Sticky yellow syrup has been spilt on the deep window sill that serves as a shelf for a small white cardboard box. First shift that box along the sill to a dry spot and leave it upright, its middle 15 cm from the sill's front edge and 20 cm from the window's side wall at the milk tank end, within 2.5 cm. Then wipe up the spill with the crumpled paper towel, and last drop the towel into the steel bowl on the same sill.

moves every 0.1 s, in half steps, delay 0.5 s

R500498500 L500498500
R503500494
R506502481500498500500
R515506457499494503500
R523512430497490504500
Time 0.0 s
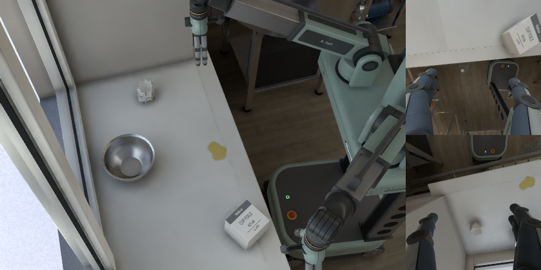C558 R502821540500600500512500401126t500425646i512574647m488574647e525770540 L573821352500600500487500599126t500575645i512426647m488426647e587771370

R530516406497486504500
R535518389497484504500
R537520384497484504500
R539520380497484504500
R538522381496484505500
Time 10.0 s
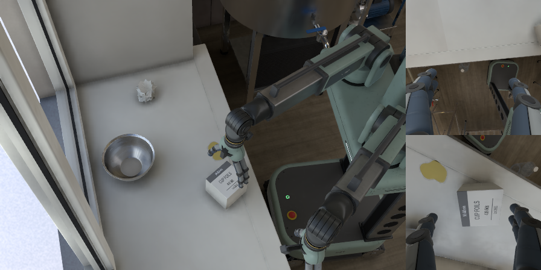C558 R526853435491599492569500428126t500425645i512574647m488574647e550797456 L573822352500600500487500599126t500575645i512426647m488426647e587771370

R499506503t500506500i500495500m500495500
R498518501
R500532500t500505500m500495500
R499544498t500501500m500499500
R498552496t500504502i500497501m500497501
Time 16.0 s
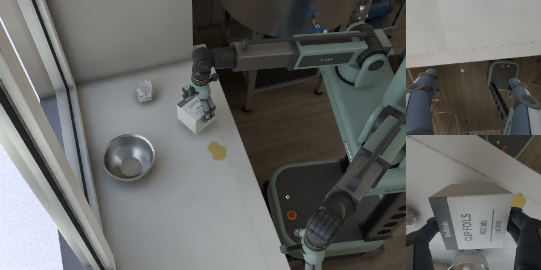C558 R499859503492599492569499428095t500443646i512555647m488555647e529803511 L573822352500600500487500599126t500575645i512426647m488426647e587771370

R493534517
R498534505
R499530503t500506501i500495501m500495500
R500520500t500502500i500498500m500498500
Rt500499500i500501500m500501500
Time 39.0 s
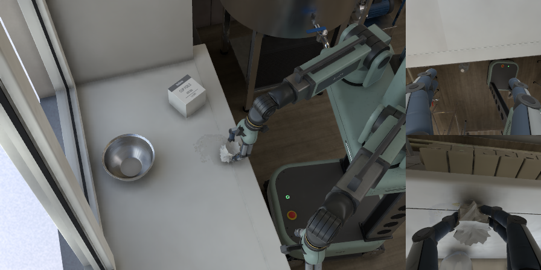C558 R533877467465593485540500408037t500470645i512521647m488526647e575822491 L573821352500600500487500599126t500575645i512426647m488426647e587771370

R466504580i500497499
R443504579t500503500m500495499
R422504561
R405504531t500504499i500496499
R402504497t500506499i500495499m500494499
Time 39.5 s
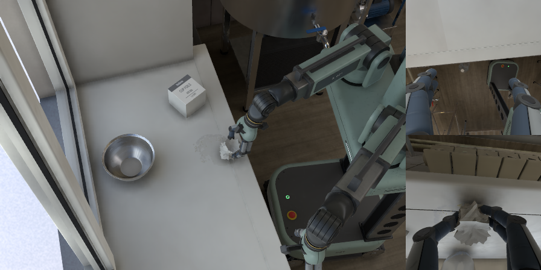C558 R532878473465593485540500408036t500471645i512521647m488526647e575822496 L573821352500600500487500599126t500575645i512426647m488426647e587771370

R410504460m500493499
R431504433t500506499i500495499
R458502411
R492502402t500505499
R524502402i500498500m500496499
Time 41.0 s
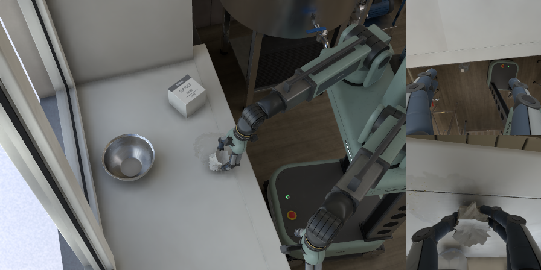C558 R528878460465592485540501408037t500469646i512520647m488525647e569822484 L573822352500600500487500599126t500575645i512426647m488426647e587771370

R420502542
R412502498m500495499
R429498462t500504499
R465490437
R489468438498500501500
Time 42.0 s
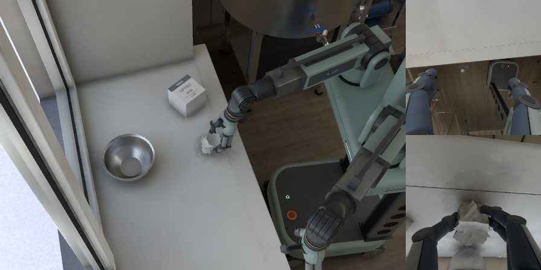C558 R517876473466593485540500408037t500469646i512521647m488526647e560820494 L573822352500600500488500599126t500575645i512426647m488426647e587771370

R395434480488500525500
R390446478489500526500t500505499i500497499m500495499
R385460477488500527500
R380474477488500527500m500495499
R377488476488500527500t500504499i500497499
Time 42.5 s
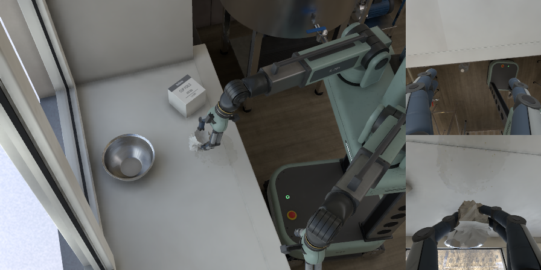C558 R501857467456588481540500408035t500470646i512520647m488525647e550807491 L573821352500600500487500599126t500575645i512426647m488426647e587771370

R377496476488500527500t500505499
R380500477488500527500
R388502479489500526500t500507499i500495499m500494499
R406502483489500522500t500508499m500493499
R431500487493500515500
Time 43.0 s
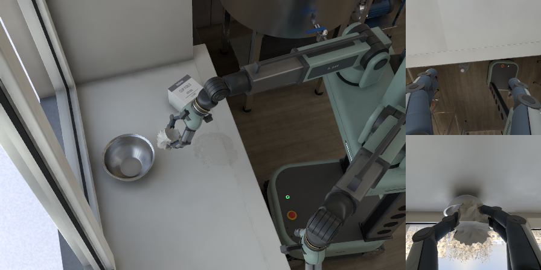C558 R477848462441577474540500408036t500470646i512520647m488525647e538805489 L573821352500600500487500599126t500575645i512426647m488426647e587771370

R458500494494500510500t500506499i500496499m500494499
R480500497t500505499i500497499m500495499
Rt500504499
R500498500501500502500i500498499m500496499
Rt500504499
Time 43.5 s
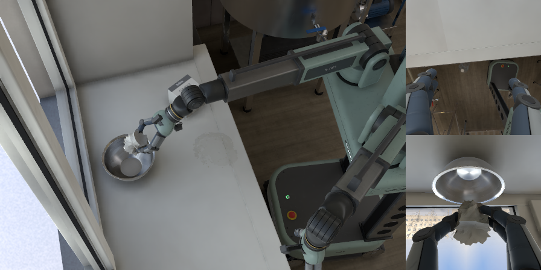C558 R451848457427561468540500408035t500471646i512520647m488525647e518813486 L573822352500600500487500599126t500575645i512426647m488426647e587771370

hold
hold
Rt500505499i500496499m500495499
Rt500506499m500494499
hold
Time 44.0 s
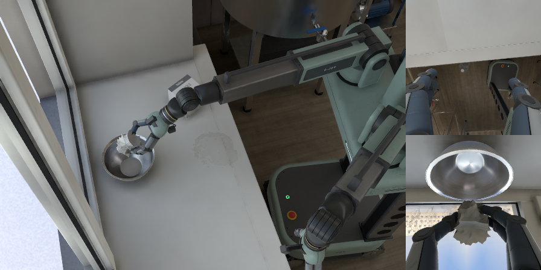C558 R448848457426559468540500408037t500469646i512521647m488526647e516814486 L573822352500600500487500599126t500575645i512426647m488426647e587771370

hold
hold
R498510501498500501500t500505499
R493524499i500497499m500495498
R486546496497500504500
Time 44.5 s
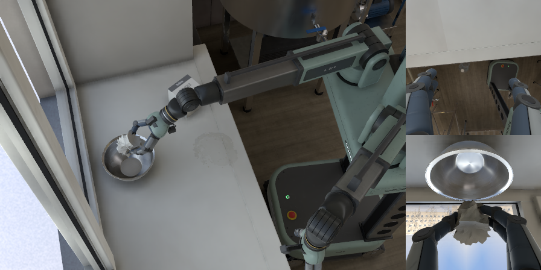C558 R448848457426559468540500408037t500469646i512521647m488526647e517814486 L573822352500600500487500599126t500575645i512426647m488426647e587771370

R481560494m500496499
R483556493497500504500t500506499i500496499m500495499
R486542496499500503500m500494499
R495522498499500503500t500500499i500504500m500501500
Rt500488500i500519501m500514500
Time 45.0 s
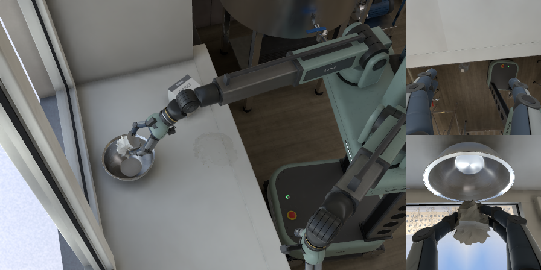C558 R447852456425558468540500408037t500469646i512521647m488526647e516818486 L573821352500600500487500599126t500575645i512426647m488426647e587771370

R500500500t500480500i500528500m500523500
Rt500481500i500525499m500522499
Rt500488500m500514499
Rt500496499m500506499
R501498502
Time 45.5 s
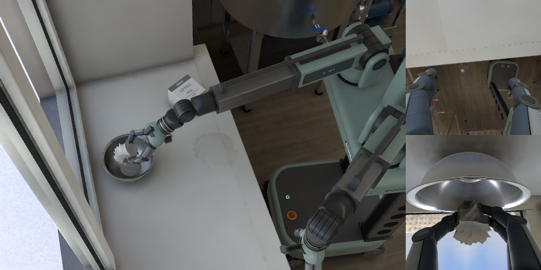C558 R444861455424556467540500408041t500468646i512523647m488528647e514826485 L573822352500600500487500599126t500575645i512426647m488426647e587771370

hold
R505490504
R510480506t500495500i500504500m500504500
R519462510t500483500i500516500m500516500
R531446515t500479501i500523500m500523500
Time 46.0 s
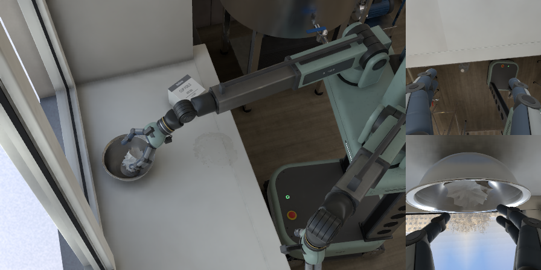C558 R444861455424556467540500408085t500448646i512550646m488550647e514826485 L573822352500600500487500599126t500575645i512426647m488426647e587771370

R543430520
R552422524
R553426526t500496499
R547436524
R535452517
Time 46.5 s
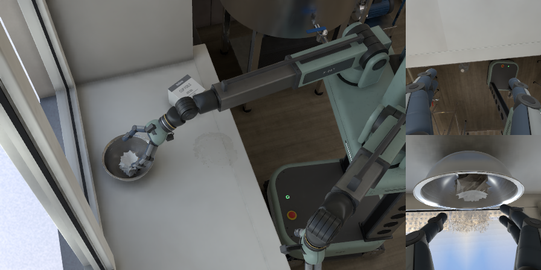C558 R447855456424556467540500408114t500434646i512565647m488565647e517822486 L573822352500600500487500599126t500575645i512426647m488426647e587771370

R522468511t500499500
R512482505
hold
hold
hold
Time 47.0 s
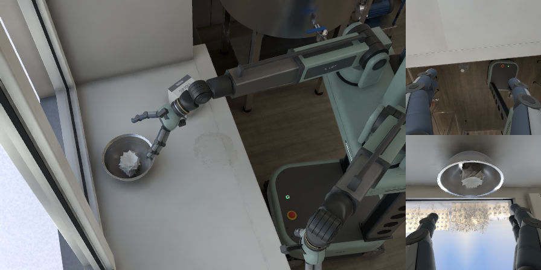C558 R458840461424556467540500408126t500425645i512574646m488575647e527809491 L573821352500600500487500599126t500575645i512426647m488426647e587771370

hold
hold
hold
hold
hold
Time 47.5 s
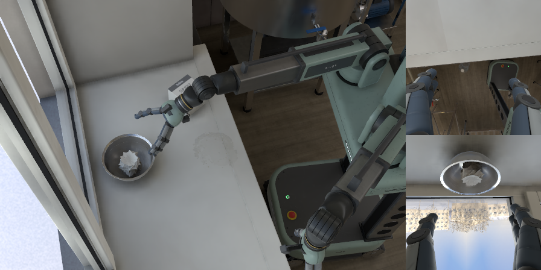C558 R460838461424556467540500408126t500425645i512574646m488574647e529807491 L573822352500600500487500599126t500575645i512426647m488426647e587771370

hold
hold
hold
hold
hold
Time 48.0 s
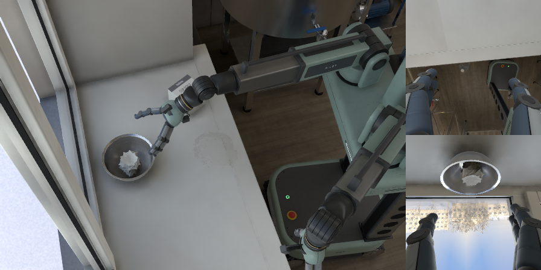C558 R460838461424556467540500408126t500425645i512574646m488574647e529808491 L573822352500600500487500599126t500575645i512426647m488426647e587771370

hold
hold
hold
hold
hold
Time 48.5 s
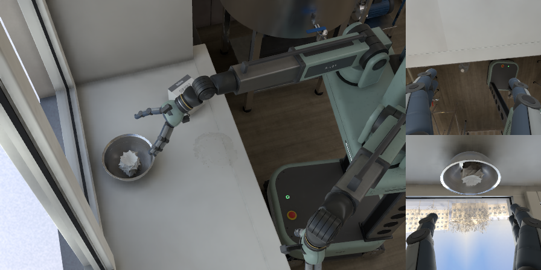C558 R460838461424556467540500408126t500425645i512574646m488574647e529808491 L573822352500600500487500599126t500575645i512426647m488426647e587771370

hold
hold
hold
hold
hold
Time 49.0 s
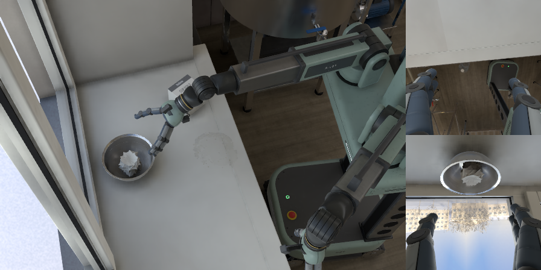C558 R460838461424556467540500408126t500425645i512574646m488574647e529808491 L573822352500600500487500599126t500575645i512426647m488426647e587771370

done
